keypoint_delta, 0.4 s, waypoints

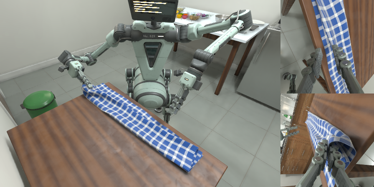R -265 527 696, 66 37 -65, -41 90 10, 2. L 155 492 496, -43 81 -41, -58 -59 -56, 26. Camera 1339, 1 63 77, 100 -2 0

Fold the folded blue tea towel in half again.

R500500500502496500498504500 L550511426515519514514507512
